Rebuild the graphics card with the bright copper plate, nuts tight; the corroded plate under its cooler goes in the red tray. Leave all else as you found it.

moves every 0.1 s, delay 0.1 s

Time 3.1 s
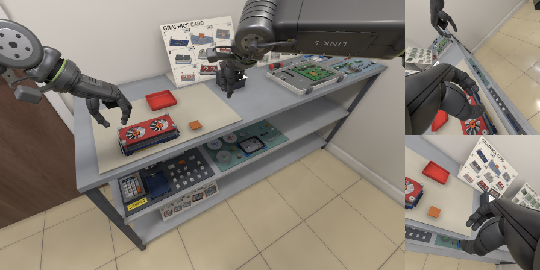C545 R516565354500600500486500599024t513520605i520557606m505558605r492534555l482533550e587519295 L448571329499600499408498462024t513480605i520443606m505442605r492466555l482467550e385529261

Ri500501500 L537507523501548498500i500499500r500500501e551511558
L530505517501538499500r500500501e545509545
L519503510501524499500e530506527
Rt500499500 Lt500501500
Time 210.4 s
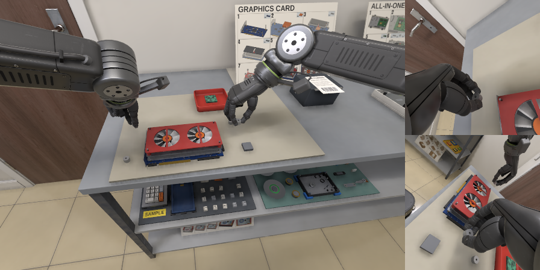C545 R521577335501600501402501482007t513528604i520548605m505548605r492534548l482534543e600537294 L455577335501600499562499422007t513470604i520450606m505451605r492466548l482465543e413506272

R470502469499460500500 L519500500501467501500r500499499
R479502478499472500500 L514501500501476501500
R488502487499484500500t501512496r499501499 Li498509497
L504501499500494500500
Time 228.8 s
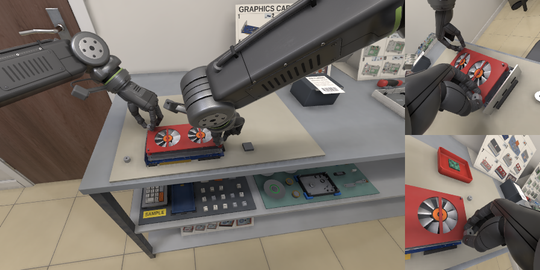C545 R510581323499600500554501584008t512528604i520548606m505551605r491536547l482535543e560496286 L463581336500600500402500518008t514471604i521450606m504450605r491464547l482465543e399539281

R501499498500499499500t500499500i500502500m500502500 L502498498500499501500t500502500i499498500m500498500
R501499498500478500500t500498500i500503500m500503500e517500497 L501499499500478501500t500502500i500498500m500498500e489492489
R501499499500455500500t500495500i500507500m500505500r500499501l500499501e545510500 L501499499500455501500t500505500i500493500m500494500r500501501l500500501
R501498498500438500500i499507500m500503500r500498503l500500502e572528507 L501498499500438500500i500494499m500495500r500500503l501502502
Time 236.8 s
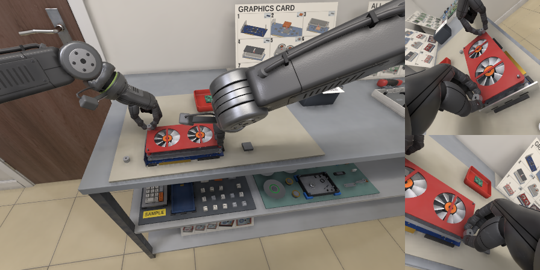C545 R510581323499600499517502598007t512529604i520549605m505550605r492535547l482534543e577505290 L462581336498600499402498478008t513471604i520451606m505450605r492465547l482465543e393535274

R501498499501540499500t501503499i500499499m500498499l500501500 L501498499500540498500t500497499i500502499m500502499
R501498499501522499500t500499500i500501500m500501500l500499500 Lt500501500i500499500m500500499r500501500
Rt500499500i500501500m500502500l500499500 Lt500502500m500499500r500501500
R500499498501499499500t500499500i500502500m500502500 L501499498500499500500t500502500i499498500m500498500
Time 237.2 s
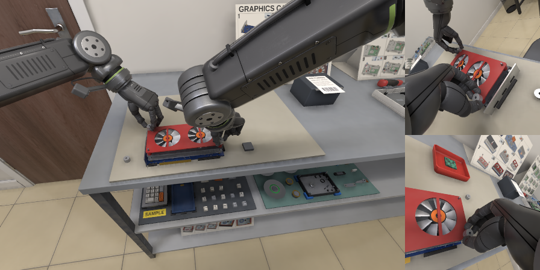C545 R510581323500600500557501582010t512527604i520550605m505551605r492536547l482534543e559496286 L463581336500600500402500520010t513472604i521450606m505450605r492465547l482465543e400539282

R500499499500478500500t500498500i500503500m500503500 L501499498500478500500t500502500i499498500m500497500
R500499499500455500500t500495500i500507500m500505500r500499501l500500501 L500499499500455500500t500505500i500493500m500494500r500500501l500500501e478485476
R501498498500438500500m500504500r500498503l500500503e570525505 L500498499500438500500t500504500l500501503
R501498497500430500500t501497500i500504500r500499505l500499503e583542508 L501497499501430500500i500496499m500497500r500500504
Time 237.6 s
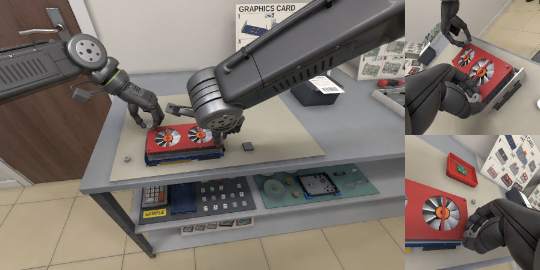C545 R510581323500600499532501595018t512524604i520555605m505555605r492535548l481534543e563496286 L463581336499600500400499492018t513476604i520445606m505445605r492465548l482465544e397538279

R501498498501428501500l501499505 L502497498501429499500r500501504l500502504
R502498500501428501500r500500502e576557501 L503497498501429498500l500500503
R502498500501428501500r500500502 L502497497501430498500e520451487
R502498500501429502500e548556502 L501497498502430499500r500500502l501500501e524467500
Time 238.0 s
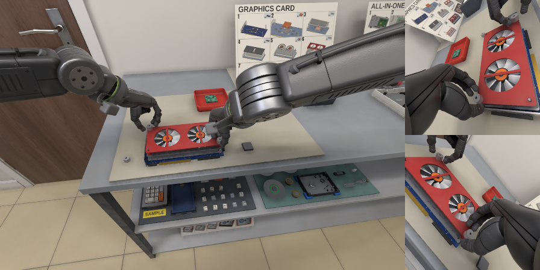C545 R510581323502600498454502589022t512522604i520557605m505557605r492534552l482533548e588509288 L463581336498600498436497423022t512478604i520443605m505443605r492466552l482467548e394523269

R501499501501429503500r500500502l500500502 L500498499502429499500l500500501
R501500502501429503500 L500498501503428500500r500500502
R501500502500428503500r500500502l500500501 L500498502503427501500r500500502l500500501e555474522
R500500501500427503500t500501500i500499500 L500499501502426502500t500499500r500500502l501501501e567473522
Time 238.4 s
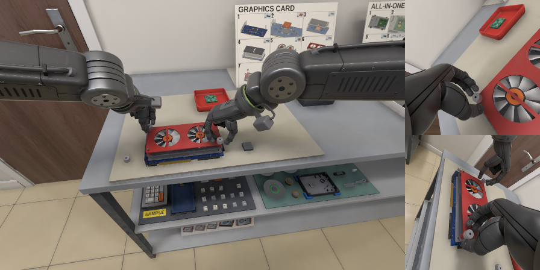C545 R510581323503600499405503530022t512522604i520557605m505557605r492534554l482533550e600526290 L463581336501600497509497400022t512478604i520443605m505443605r492466554l482466549e403513271

R499499500499425503500t500504500i500495500m500496500 L500500500502426502500t500495500i500504500m500504500e579471518
R498499499499425503500 L500499499502426502500e581478516
R498499498498441503500t500504500i500495500m500496500 L500498498502442502500i500504500e566485511
R498499497498464502500t500504500i499495500m500495500 L500498498501464502500t500496500i500504500m500504500e544491505
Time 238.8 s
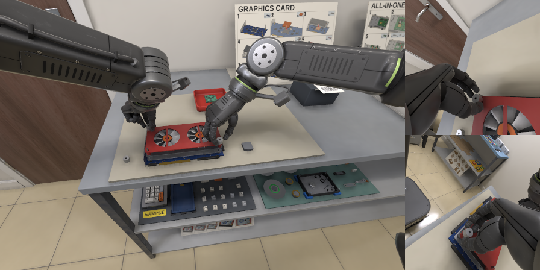C545 R510581324502600501413502451015t513526604i520553605m505553605r492534555l482533550e594536299 L462581336502600499579498438015t512474605i520446605m505447605r492466555l482467550e425504277

R498499497499484501500t500504500i500495500 Lt500501500i500504500m500504500
Rt500504500i500494500m500495500 L500499499500495501500t500501500i500504500m500504500
R499499499500499500500t500499500i500494500m500501500 L500499499i500504500m500504500
R499499499500501500500t501505498i499498499m500499499 L500499499500501500500t501496499i500501500m500501500
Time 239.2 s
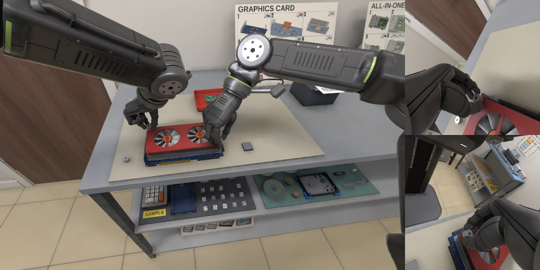C545 R510581323500600500425500434009t512527605i521548606m505550606r492534555l482533550e589538303 L463581336500600500590500456012t512474605i520450605m505450605r492466556l482467550e436502278

R500500499500512500500t501511497i498497498m500497498r500500498l500500498 L500499499500512500500t501490498i499503499m500502499r500500498l500500499
R500500499500527500500t501514496i498496498m500495498 L500500499500527500500t501486496i499505498m500504497l500500498
R500499499500544500500t501509497i499497498m500497499r500500497l501500498 L499499499500544500500t501487496m500506497r500500497
R499499499500556500500t501509497i499495498m500496498l501500498e530486474 L499499498500556499500t501487496i499507498m500507497l501500498e444509488
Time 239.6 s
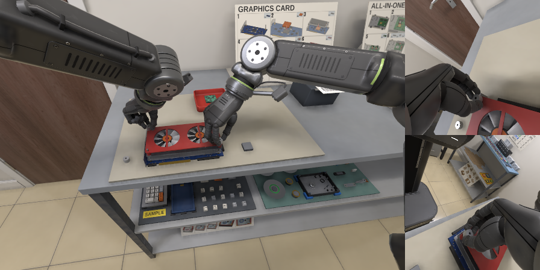C545 R510581323500600500415500448008t512528604i520548606m505550605r492534554l482533549e591538301 L463581336500600499581500441008t513471604i520451605m505450605r492467554l482467549e433502277

R499499499500564500500t502510497m499495498r500500498 L499499498500564499500r500500498l501500498e430522488
R499499499500567501500t502511497i499493498m499494498r500500498l500500498 L500499499501567499500r500500498
R499498499501568502500t502513496m499493497r500500498l500500498 L500499499501569499500m499507497r500500498l500500498
R499498498501568502500t501513496m500494498r500500498 L500499499501569499500
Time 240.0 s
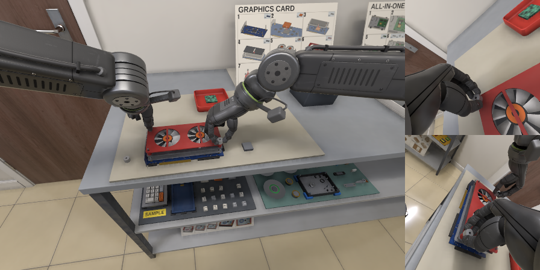C545 R510582324502600500401502516007t513529604i520548605m505549605r492534551l482533546e600532293 L463581336500600498524499403008t513471604i520451605m506450605r492467551l483467547e414506273

R499498498501568502500i498493497r500500498l500500498e485459489 L500499499501569499500r500500498l500500498
R499498498501569502500r500500498 L499499499501569499500
R499498499501569501500m500494497l500501498 L499499499502569498500
R500498500502570501500e449463512 L499499500502569498500r500499498l500499499
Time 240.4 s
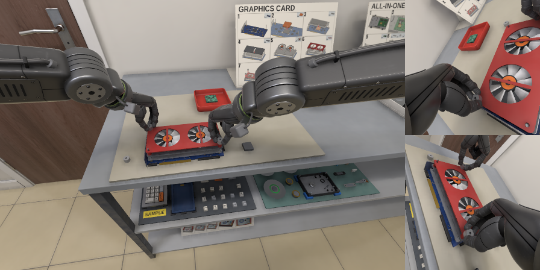C545 R510581323501600499439502580007t511529604i520548605m505550605r492534549l482533544e597519288 L463581336499600497449497414007t512471604i520451605m505450605r492467549l482467545e398517268

R500498500502570500500t504512496m500492496r499501499e437462512 L499499500502569498500
R500499499502569500500e422452501 L500499500501569498500
R500499499501566499500e414448489 L500499499500567498500
R500499499501562499500t503511496i499494498m500494497r500501499l500501500e418457484 L501499499500562498500t500489496i499506497m500505497r499499500l500499499
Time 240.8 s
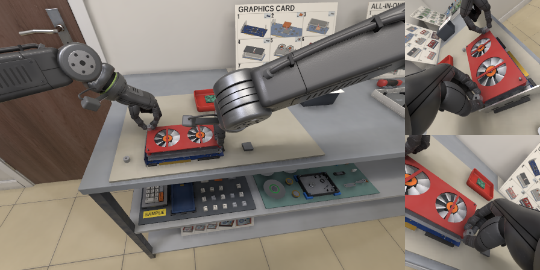C545 R510582323499600499512501599007t511529604i520548605m505550605r491535548l482534543e579507291 L462581336498600499404498472008t514471604i520451606m505451605r492466548l482466544e393533273

R500498499501546499500t501505499i499497499m500497499e438473486 L501499498500546498500t500495499i499503499m500502499
R500498499501527499500t499500500i500501500m500501500r500499500l500499500 L501499498500527498500t500501500i499500500m500501500r500501500l500500501
Rt500499500r500499501l500499500 Li500499500m500499500r501501500l500501501
R501499498500503499500t501499500i500502500m500502500 L501499499500503500500t500502500i500498500m500498500
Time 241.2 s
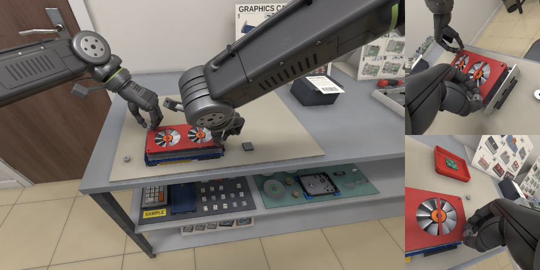C545 R510581323499600500556500583009t510528604i520549605m505551605r492534548l482534543e559496286 L463581336500600500402500520010t514472605i520450606m505450605r492466548l482466544e400540281

R501499498500485499500t501498500i500502500m500502500 L501499499500484501500t500502500i500498500m500497500
R501499499500462500500t501496500i500504500m500504500 L501499499500462501500t500504500i500496500m500496500e481488480
R500499498500443500500t501495500i500507500m500505500r500500502l500500502e563522506 L500499499500443501500t499505500i500495500m500495500r500500502l501501502
R501498498500432500500i500505500m500503500r500501504l501499503e582540510 L501498498500432500500r499499504
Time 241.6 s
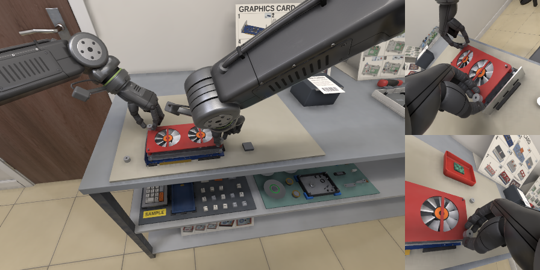C545 R510581323500600500537500593015t511525604i520552605m505554605r492534548l482534543e562495285 L463581336499600500400499498016t513475605i520447606m505446605r493466548l482466544e398539280

R501498498500429501500t501498500r500500504l501499505 L501497498501429499500r499500504l500500504
R502498499501428501500e579556503 L502497498501429498500r499501503l500500503
R502499500501429501500r500500502l500500503 L502497498502430498500r500501503e517447484
R502499500502429502500r500500502e551553500 L501497498502430498500r500500502l500500501e526455494
